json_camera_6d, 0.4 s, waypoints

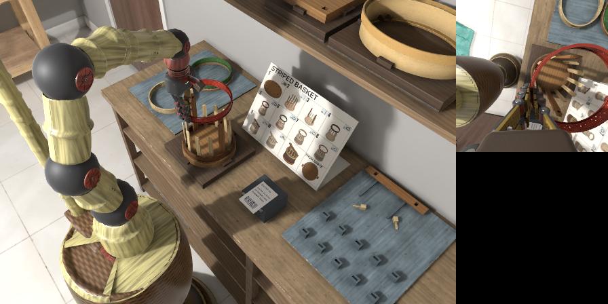R -139 -124 1326, 3 64 77, 58 -64 51, 6. Base. Camera 1223, -3 -64 -77
{"arm": {"position": [-0.139, -0.124, 1.326], "rotation": [-0.812, -0.430, 0.394, 0.582, -0.635, 0.507], "gripper": 0.006}, "base": [0.000, 0.000, 0.000]}

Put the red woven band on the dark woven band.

{"arm": {"position": [-0.133, -0.045, 1.421], "rotation": [-0.812, -0.429, 0.396, 0.582, -0.640, 0.501], "gripper": 0.000}, "base": [0.000, 0.000, 0.000]}
